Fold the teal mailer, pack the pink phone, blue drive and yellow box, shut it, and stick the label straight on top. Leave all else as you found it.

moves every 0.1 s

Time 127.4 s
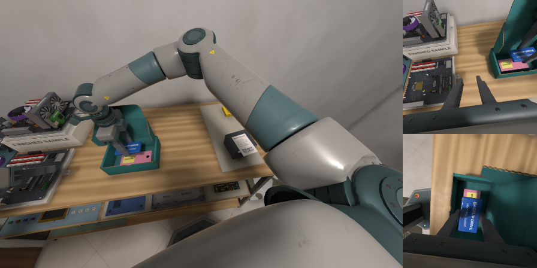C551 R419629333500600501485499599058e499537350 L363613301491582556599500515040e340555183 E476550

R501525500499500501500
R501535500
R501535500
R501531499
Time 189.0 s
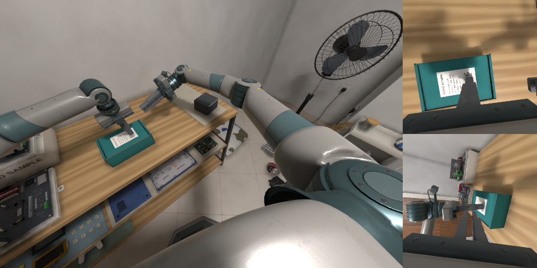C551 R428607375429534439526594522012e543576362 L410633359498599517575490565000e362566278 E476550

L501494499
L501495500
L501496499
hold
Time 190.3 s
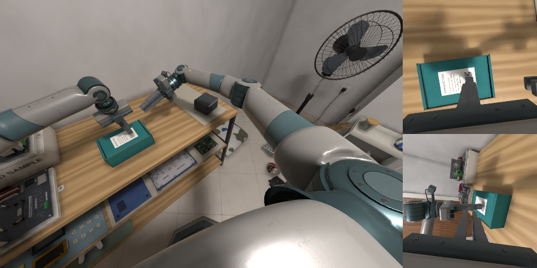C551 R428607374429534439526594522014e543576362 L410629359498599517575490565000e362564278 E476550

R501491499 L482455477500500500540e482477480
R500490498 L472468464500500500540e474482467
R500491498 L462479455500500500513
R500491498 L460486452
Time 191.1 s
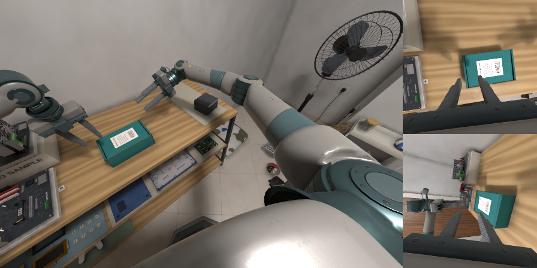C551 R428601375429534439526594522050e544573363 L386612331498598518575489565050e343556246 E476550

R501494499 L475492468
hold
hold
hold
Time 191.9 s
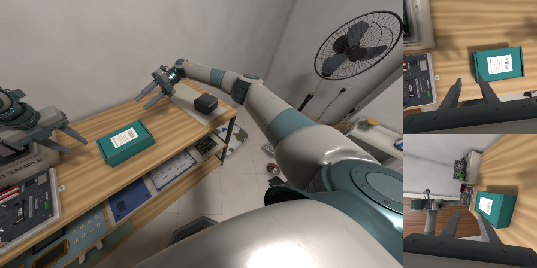C551 R428600375429534439526594522050e544573363 L379611323498599517575490565050e340555237 E476550

hold
hold
hold
hold
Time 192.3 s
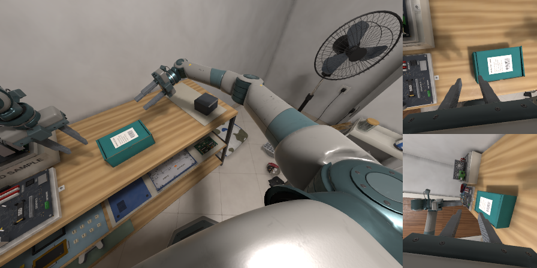C551 R428600375429534439526594522050e544573363 L379611323498599517575490565050e340555237 E476550

hold
hold
hold
hold
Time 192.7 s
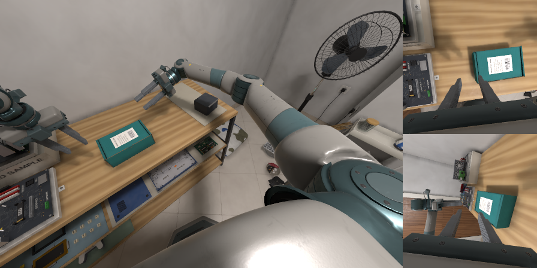C551 R428600375429534439526594522050e544573363 L379611323498599517575490565050e340555237 E476550

done
